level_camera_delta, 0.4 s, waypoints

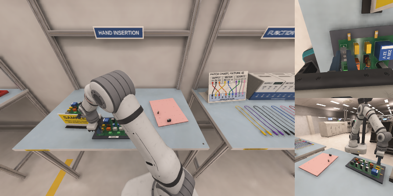R -335 604 402, 0 100 0, 0 0 100, 13. Base. Head -17 38. Camera 658, 0 61 79, 100 0 0

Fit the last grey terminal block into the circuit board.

R502507500500500500487 B500500500
